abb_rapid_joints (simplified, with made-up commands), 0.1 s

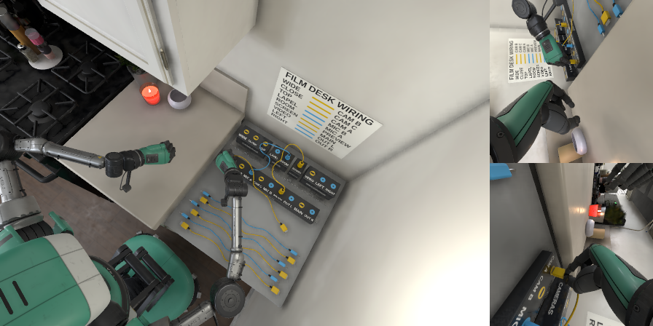R joints 92 25 -75 70 93 -39 -80, 722 8 75, 75 12 -65, -16 99 1, 0, tips 16 37 124, 20 53 126, 6 44 63, -10 41 57, -21 41 52. L joints 144 63 -123 130 52 -53 11, 554 199 135, 60 44 -66, -58 81 0, 10, tips 15 -29 124, 15 -64 125, 7 -44 74, -10 -40 66, -21 -39 60. Torso joints 171. Base. Camera 415 -232 1028, 32 18 -93, 67 -74 8
T_ROB_R: MoveAbsJ [92.5,25.3,-75.1,70.2,92.9,-39.0,-79.8], v10, fine, tool0;
T_ROB_R: g_MoveTo 0.0;
T_ROB_R: Set_thumb [15.8,36.8,124.2];
T_ROB_R: Set_index [19.5,53.2,126.4];
T_ROB_R: Set_middle [6.4,44.3,62.9];
T_ROB_R: Set_ring [-10.2,41.3,57.1];
T_ROB_R: Set_little [-21.4,40.9,51.6];
T_ROB_L: MoveAbsJ [143.8,63.4,-123.3,129.5,51.6,-53.1,11.2], v10, fine, tool0;
T_ROB_L: g_MoveTo 9.5;
T_ROB_L: Set_thumb [15.1,-29.4,124.2];
T_ROB_L: Set_index [15.3,-64.2,125.4];
T_ROB_L: Set_middle [6.5,-43.8,73.8];
T_ROB_L: Set_ring [-9.6,-39.8,66.1];
T_ROB_L: Set_little [-21.5,-38.7,60.0];
Set_torso [170.6];
Set_base [0.0,0.0,0.0];

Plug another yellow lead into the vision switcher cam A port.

T_ROB_R: MoveAbsJ [91.4,24.7,-75.1,67.9,93.7,-39.6,-82.2], v200, fine, tool0;
T_ROB_R: Set_thumb [16.8,50.9,119.3];
T_ROB_R: Set_index [19.3,35.8,119.2];
T_ROB_R: Set_middle [6.4,44.8,62.9];
T_ROB_R: Set_ring [-10.5,41.5,56.9];
T_ROB_R: Set_little [-21.4,41.8,50.6];
T_ROB_L: MoveAbsJ [143.7,62.9,-123.1,129.0,51.9,-52.9,11.2], v20, fine, tool0;
T_ROB_L: g_MoveTo 9.4;
T_ROB_L: Set_thumb [15.1,-29.5,124.2];
T_ROB_L: Set_index [14.4,-64.1,125.0];
T_ROB_L: Set_middle [6.4,-43.1,73.7];
T_ROB_L: Set_ring [-9.7,-40.0,65.3];
T_ROB_L: Set_little [-21.3,-38.7,60.1];
Set_torso [169.6];
